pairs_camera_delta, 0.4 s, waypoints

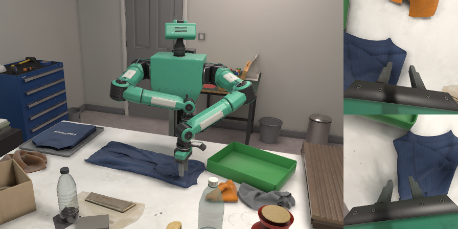R 82 148 1758, -4 94 33, -25 31 -92, 40. L 56 273 1544, 0 92 38, -41 35 -84, 43. Base. Camera 1687, 2 -94 -35

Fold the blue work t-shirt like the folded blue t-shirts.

R: position x=+64 y=+57 z=-5 rotation rx=-2.1 ry=+8.8 rz=+3.5 | L: position x=+4 y=+33 z=+9 rotation rx=+1.3 ry=+0.2 rz=-0.6 | base forward=+0 left=+0 turn_left=+0.0
